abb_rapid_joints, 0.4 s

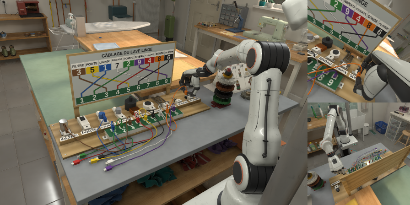R joints 32 18 98 30 45 -68, 661 -231 118, 5 12 -99, 100 -1 5, 1, tips 23 50 154, 26 81 157, 10 64 89, -14 61 80, -31 59 72. Torso joints 401. Base. Camera -167 578 727, 70 -50 -51, -55 -83 6
MoveAbsJ [31.7,18.4,97.8,29.9,44.7,-68.0], vmax, fine, tool0;
g_MoveTo 1.3;
Set_thumb [22.6,49.7,154.4];
Set_index [26.0,80.8,156.8];
Set_middle [9.5,63.7,89.4];
Set_ring [-14.4,61.1,80.0];
Set_little [-31.2,59.0,72.4];
Set_torso [400.8];
Set_base [0.0,0.0,0.0];

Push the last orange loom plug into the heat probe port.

MoveAbsJ [33.7,32.1,83.3,32.8,51.0,-70.5], vmax, fine, tool0;
g_MoveTo 0.0;
Set_thumb [27.3,73.7,141.1];
Set_index [30.7,57.5,142.3];
Set_middle [9.0,63.7,89.8];
Set_ring [-15.0,60.6,80.2];
Set_little [-30.5,59.0,72.3];
Set_base [-0.1,0.1,0.0];
